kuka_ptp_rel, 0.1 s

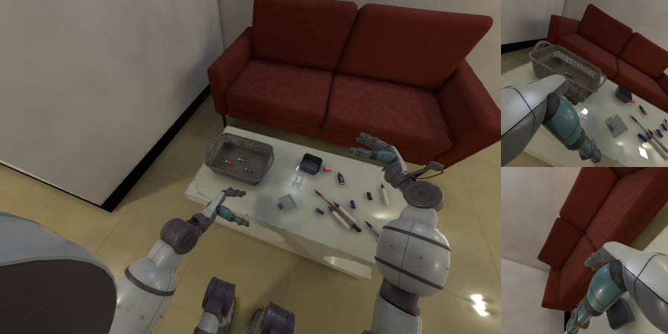R joints 41 15 8 105 65 -50 53, 782 -219 278, 35 93 -9, 89 -36 -27, 119, tips 21 -14 152, 30 130 154, 6 130 155. L joints -4 10 1 134 30 -39 48, 445 131 123, 33 -75 -57, -87 -48 13, 109, tips 22 7 154, 30 -120 156, 6 -125 154. Torso joints 282. Camera 243 24 768, 51 19 -84, 35 -94 0

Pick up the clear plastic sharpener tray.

R: PTP_REL {A1 0.03, A2 0.01, A3 0.01, A4 0.11, A5 -0.05, A6 -0.05, A7 0.11}
L: PTP_REL {A1 0.88, A2 -2.71, A3 -2.97, A4 -1.08, A5 -8.09, A6 0.89, A7 3.81}
L: GRIP(104.6)
L: SET_thumb({thumb_x 0.0, thumb_y 9.3, thumb_z -2.1})
L: SET_index({index_x 0.0, index_y -4.8, index_z -2.7})
L: SET_middle({middle_x 0.0, middle_y -1.7, middle_z -1.0})
